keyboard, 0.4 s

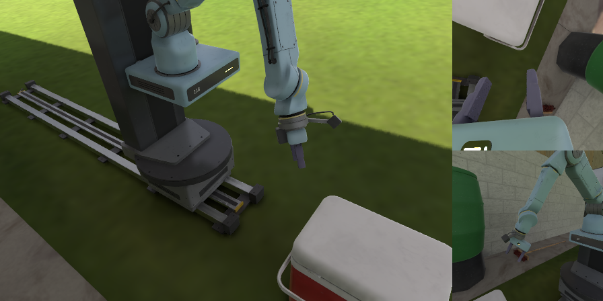R 144 506 552, 17 89 -43, 0 -43 -90, 58. Camera 1088, -5 64 77, 100 7 0

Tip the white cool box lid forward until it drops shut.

> a30 r23 w40 z14
